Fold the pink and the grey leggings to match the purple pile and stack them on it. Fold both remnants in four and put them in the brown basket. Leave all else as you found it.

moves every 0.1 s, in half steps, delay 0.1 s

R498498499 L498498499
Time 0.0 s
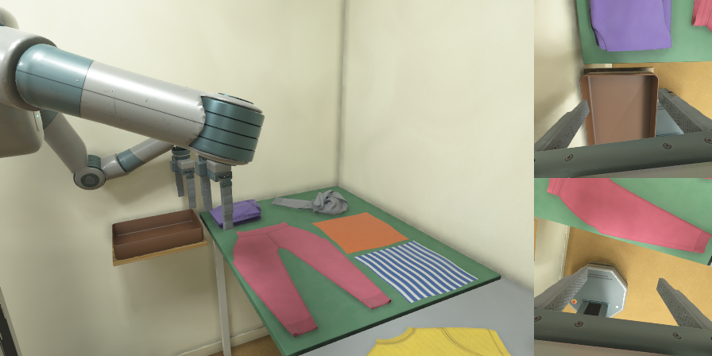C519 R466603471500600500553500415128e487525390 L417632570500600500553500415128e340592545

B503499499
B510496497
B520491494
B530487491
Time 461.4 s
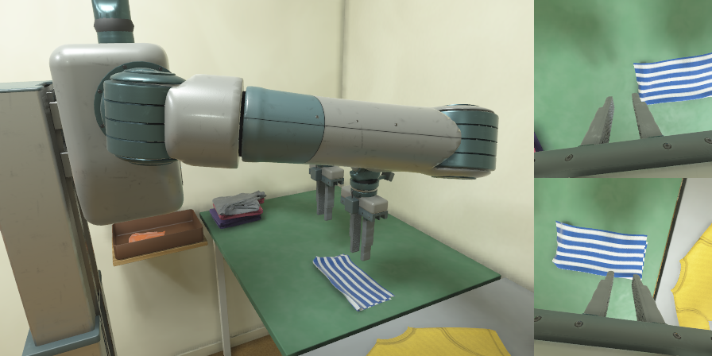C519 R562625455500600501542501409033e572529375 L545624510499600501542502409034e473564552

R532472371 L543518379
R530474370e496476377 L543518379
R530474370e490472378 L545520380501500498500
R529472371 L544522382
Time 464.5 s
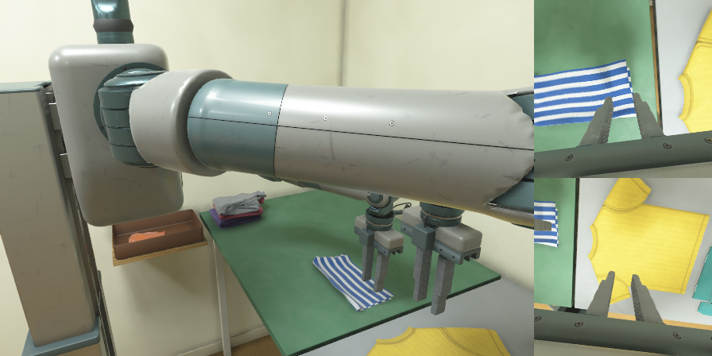C519 R577611392500600500542500409030e559517313 L568645453498600503542504409037e502573503

L500532500
L498532499
L497524500
hold
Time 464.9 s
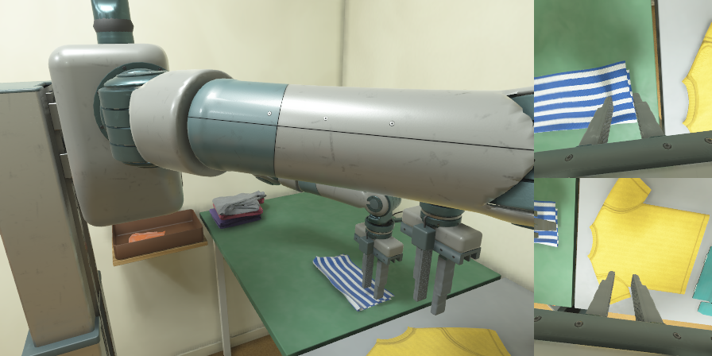C519 R577611392500600500542500409030e559517313 L568651453499600503542504409037e501575502

hold
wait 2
L497500500
L497510500
L499520502
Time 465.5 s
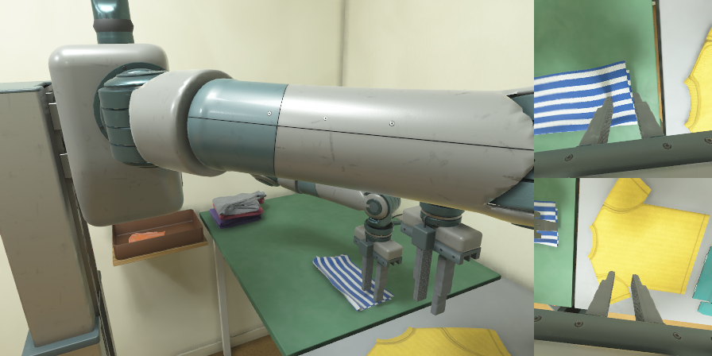C519 R577611392500600500542500409030e559517313 L568651453499600503542503409037e500576501

L499522502
L499518502
L497512500
L496510502
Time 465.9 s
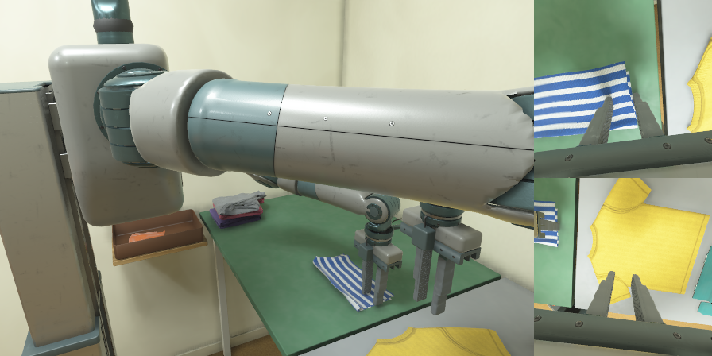C519 R577611392500600500542500409030e559517313 L568655453499600503542504409037e500577500

L496508502
L497506500
L497506500
hold
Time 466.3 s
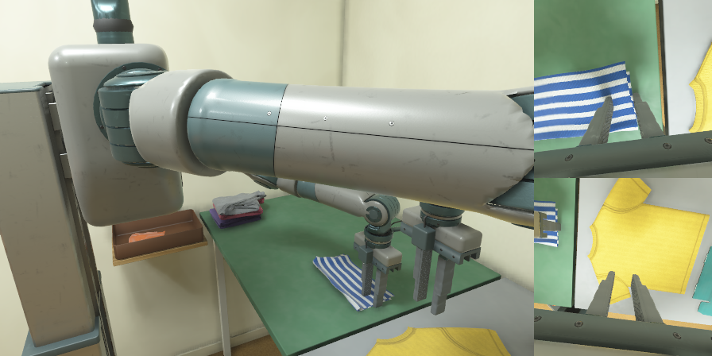C519 R577611392500600500542500409030e559517313 L568656453499600503542503409037e500577500

hold
hold
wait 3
L496504502500498503500
hold
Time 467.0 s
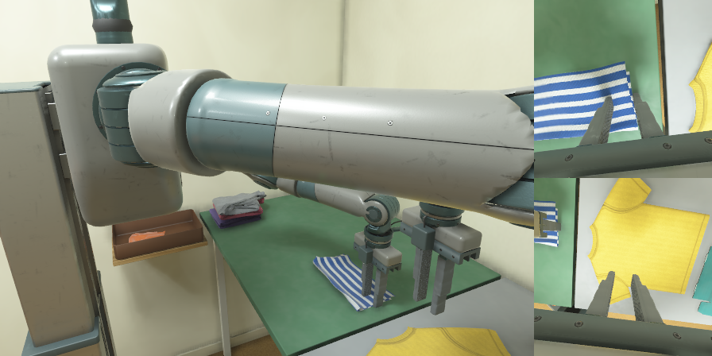C519 R577611392500600500542500409030e559517313 L568656453499600503542503409037e500577500

L496504502502498501497
L495504504
L494504505502500501496
L494504508
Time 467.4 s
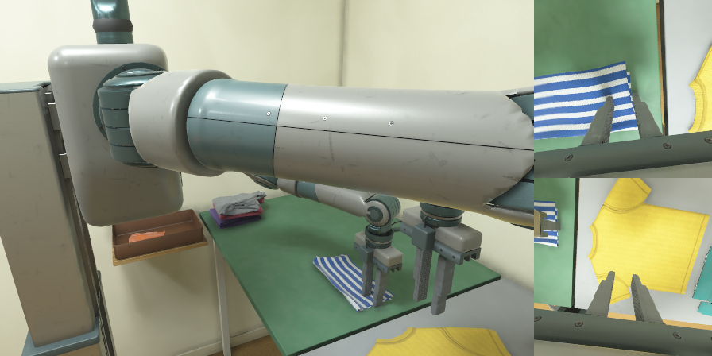C519 R577611392500600500542500409030e559517313 L568656453498600503543504410030e500577500

L493504510502500501496
L493504510
L493506510502500501496
L493506510
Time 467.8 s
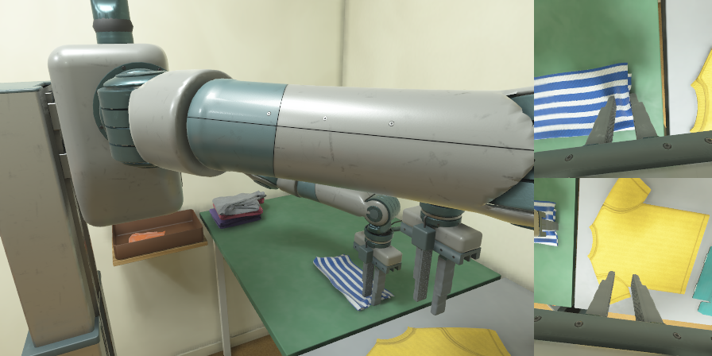C519 R577611392500600500542500409030e559517313 L568656454498600503543504410022e500577500

L493504510502500501495
L492504511
L493504510502500501496
L493506510
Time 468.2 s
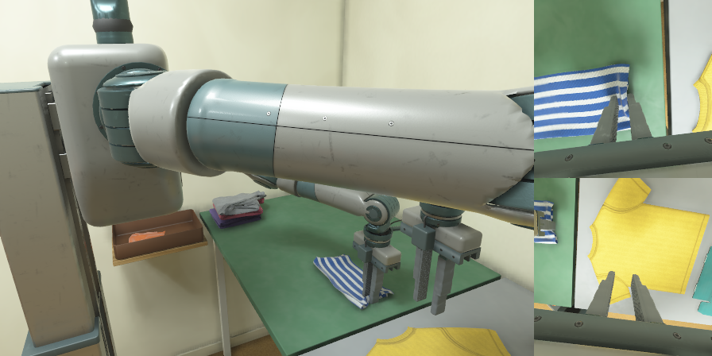C519 R577611392500600500542500409030e559517313 L567656455498600504543504410014e500577501

L491506509502500501493
L492504511502500501493
hold
L493506507
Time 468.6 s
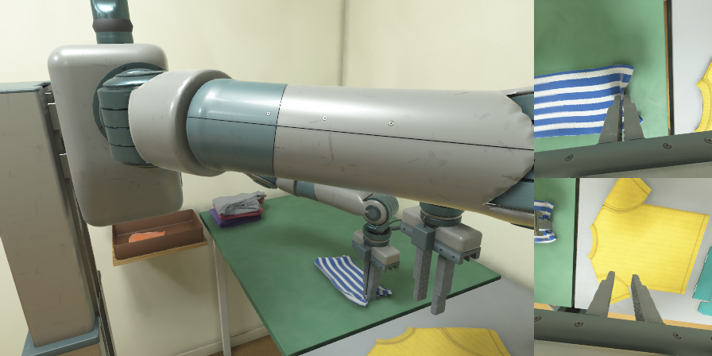C519 R577611392500600500542500409030e559517313 L567656455497600504543505410004e499577502

L494506505
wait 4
L495504504
L494496505502500501500
L493484510504500501500
L491466513508500503500
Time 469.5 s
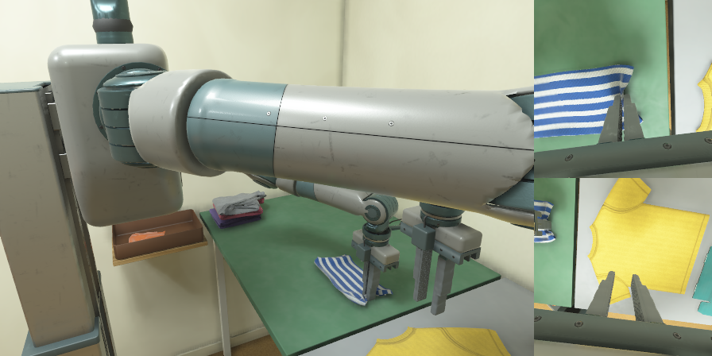C519 R577611392500600500542500409030e559517313 L566656456497600505543505410004e499577502

L490450518510500502495
L488442521
L486442527
L485446531
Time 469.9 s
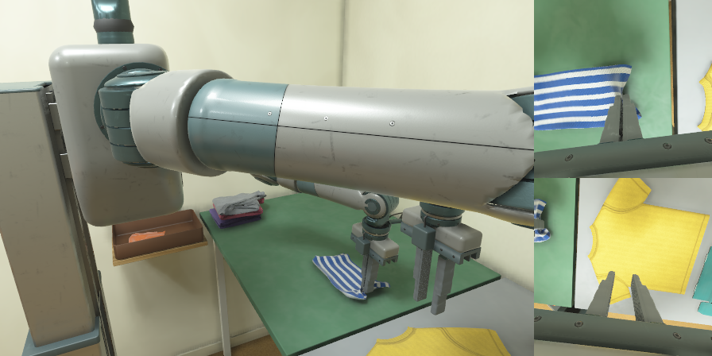C519 R577611392500600500542500409030e559517313 L565649459496600509542510410002e500575505

L484454533499500502500
L486462527497500500500
L488472524
L492482514
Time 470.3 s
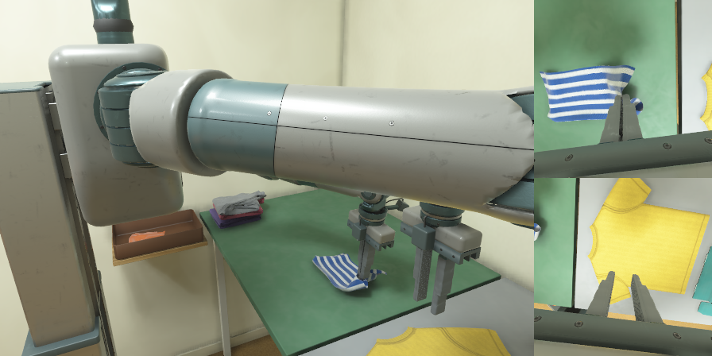C519 R577611392500600500542500409030e559517313 L563642463496600509543510410002e499573511

L494490508
hold
hold
hold
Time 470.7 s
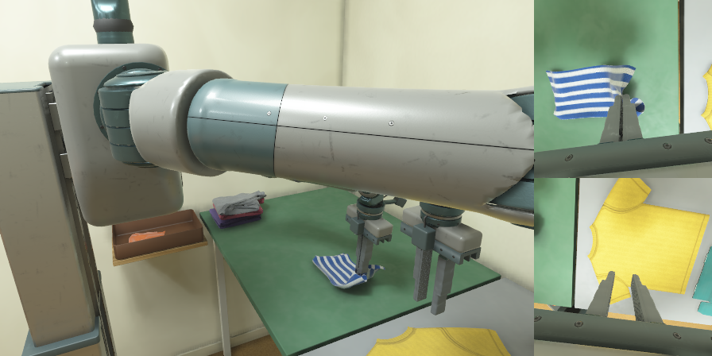C519 R577611392500600500542500409030e559517313 L563641464496600508543509410002e499573512

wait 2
L494490513497500498500
L488484524492500494500
L481474541486500492500
L476472552480502491500e451502583
L473474559475502490500e440504592
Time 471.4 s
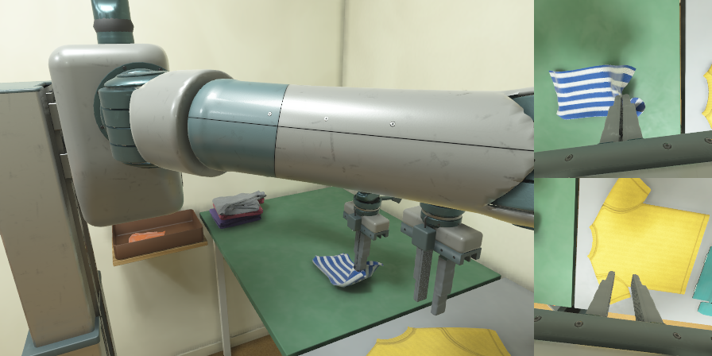C519 R577611392500600500542500409030e559517313 L561638468499600504543504410002e494573520

L472480561472500488500e430508593
L471492558468500487500e417518591
L473500557464500485500
L474508555461500482500
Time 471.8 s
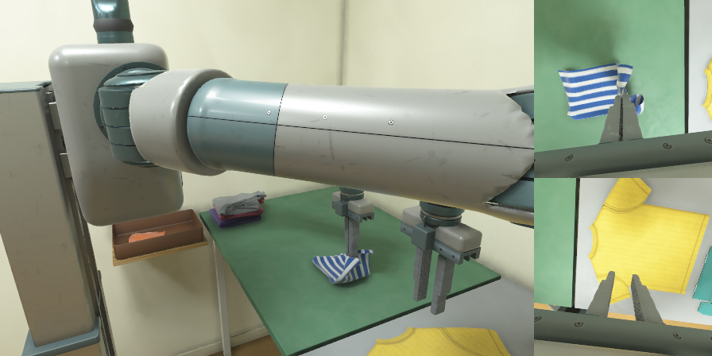C519 R577611392500600500542500409030e559517313 L557636477505599489542488410002e482576535

L475514553459500481500
L476518552458500480500
L478522548458500480500
L479528547459500481500
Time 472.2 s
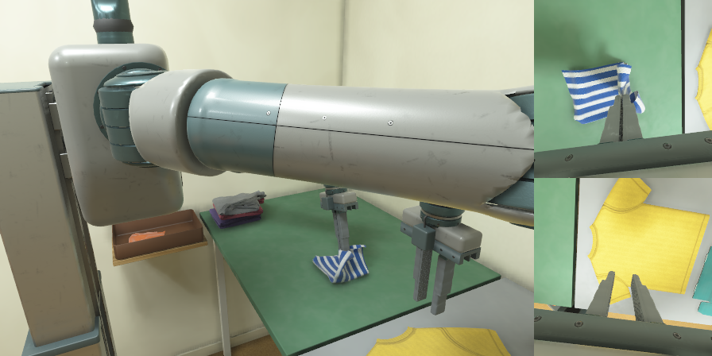C519 R577611392500600500542500409030e559517313 L554638485514594468539465415002e465581545

L482532543461500480500
L485536536462500481500
L488536524465498483500
L494532513472498485500
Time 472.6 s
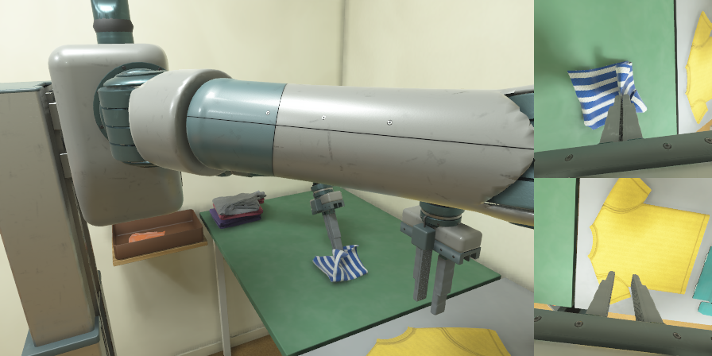C519 R577611392500600500542500409030e559517313 L551643492523583449534444425002e452586548

L497526508478498489500
L499516502486498492500
L499508502
hold
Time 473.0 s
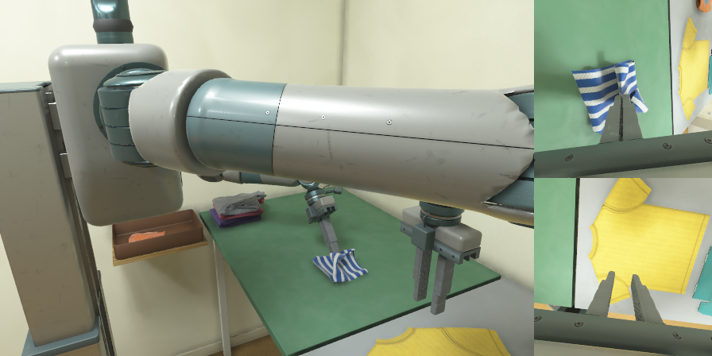C519 R577611392500600500542500409030e559517313 L551648493528575440532434432002e448589547

hold
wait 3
L496498502
L495498504500502500514
L495496504
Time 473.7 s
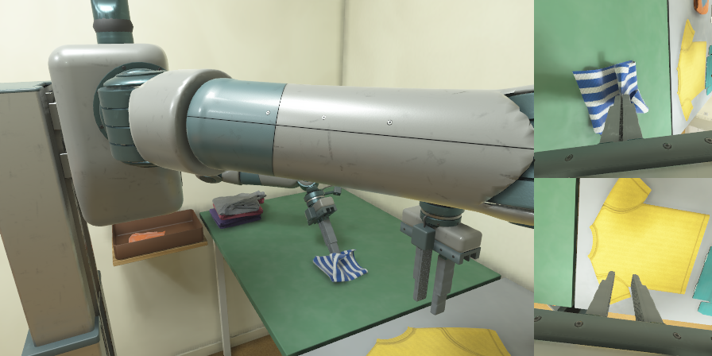C519 R577611392500600500542500409030e559517313 L551648493529574440532433433002e447589547

L498492503500502500512
L498488503
L498482503
L493476510
